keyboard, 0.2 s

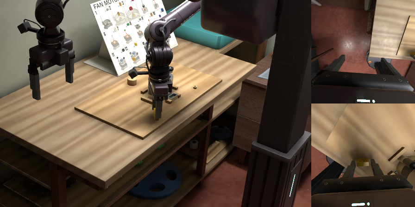R 55 912 1523, 0 100 0, -18 0 98, 46. L -231 659 1200, 0 100 0, 57 0 82, 110. Base. Camera 953, 3 50 86, 100 -6 0

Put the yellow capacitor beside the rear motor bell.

R> x15
